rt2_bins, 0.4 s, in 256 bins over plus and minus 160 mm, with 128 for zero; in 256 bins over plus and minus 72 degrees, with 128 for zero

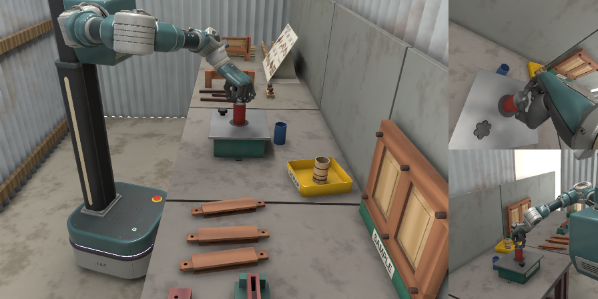R 545 -37 160, 2 1 -100, 100 -9 2, 7, tips 18 31 107, 19 61 108, 6 45 63, -10 42 56, -22 41 51. Base. Camera 827 -1179 634, -24 84 -48, 96 29 1

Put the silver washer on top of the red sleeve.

0 128 128 128 128 128 128 217 128 120 130 127 138 130 128 128 129 128 128 129 128 128 128 128 128 128
